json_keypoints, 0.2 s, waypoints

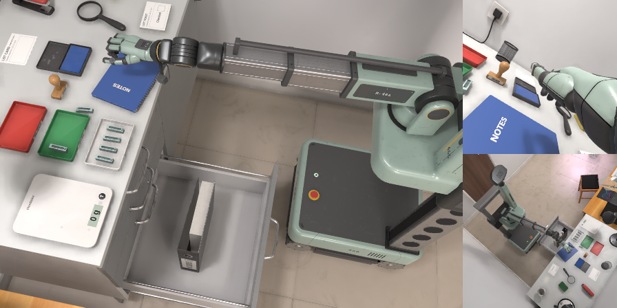R 929 75 986, 44 -9 -89, 87 -18 45, 0, tips 64 95 79, 23 80 105, 5 84 111, -14 78 106. Camera 527 837 2037, 3 -45 -89, -98 -19 6
{"arm": {"points": [875.8, 85.8, 1093.1, 920.3, 76.5, 981.6, 937.7, 72.9, 990.6], "thumb": [64.0, 95.2, 79.4], "index": [23.1, 80.2, 105.2], "middle": [4.6, 84.5, 111.0], "ring": [-13.6, 78.4, 106.1]}}

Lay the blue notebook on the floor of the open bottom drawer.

{"arm": {"points": [915.2, 79.4, 1048.1, 959.7, 70.2, 936.6, 977.2, 66.5, 945.6], "index": [22.8, 80.6, 105.9], "middle": [4.6, 84.4, 111.0], "ring": [-13.2, 78.9, 106.2]}}
